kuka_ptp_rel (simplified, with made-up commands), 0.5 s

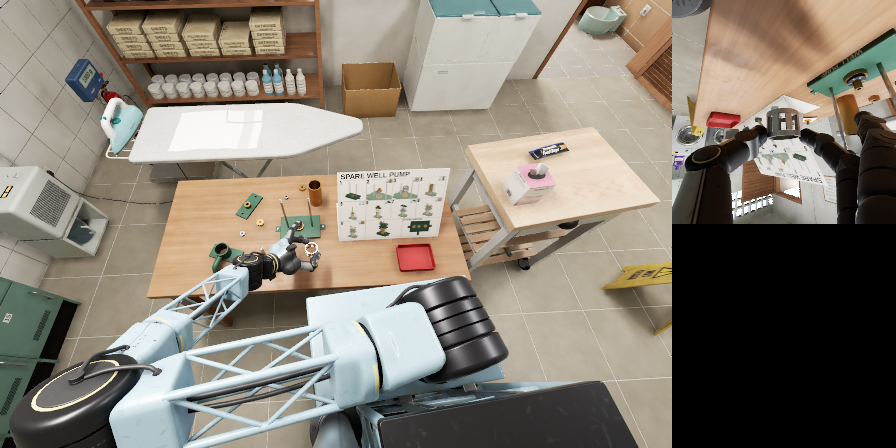R joints -99 78 -43 122 10 22 35, 439 224 949, 46 -62 -63, 85 51 11, 40, tips 0 -33 176, 30 99 175, 0 30 178, -30 95 176. Torso joints 747. Base. Camera 5 194 1881, 49 -7 -87, -15 -99 0

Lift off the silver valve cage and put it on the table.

PTP_REL {A1 0.52, A2 8.69, A3 5.19, A4 -5.03, A5 2.88, A6 -3.30, A7 3.88}
GRIP(25.3)
